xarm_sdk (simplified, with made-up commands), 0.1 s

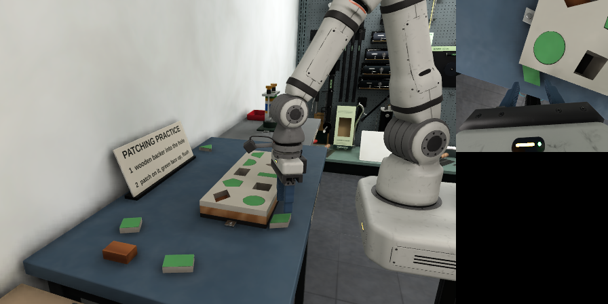R 362 160 60, 0 0 -100, 37 -93 0, 53. Base. Camera 294 863 420, 27 -91 -32, -96 -28 -1
arm.set_servo_cartesian([361.6, 159.8, 59.7, -179.9, -0.1, 21.9])
arm.set_gripper_position(407)
base.move(0.0, 0.0, 0.0)

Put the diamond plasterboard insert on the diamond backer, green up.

arm.set_servo_cartesian([361.4, 159.9, 38.2, -179.9, -0.1, 21.6])
arm.set_gripper_position(397)
base.move(0.2, 0.0, 0.0)
